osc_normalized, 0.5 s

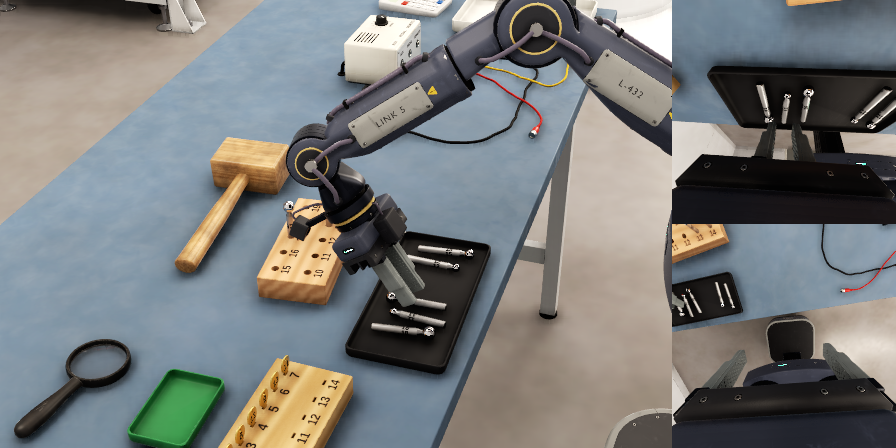R 375 38 291, 0 0 -100, 0 -100 0, 110. L 458 378 56, -57 -2 -82, 3 -100 0, 22. Camera 60 1336 872, 38 -73 -56, -90 -44 -5

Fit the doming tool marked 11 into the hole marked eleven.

[0.002, 0.000, -0.001, 0.000, 0.000, 0.000, -1.00, -0.037, -0.004, -0.187, 0.000, -0.005, 0.000, 0.60]
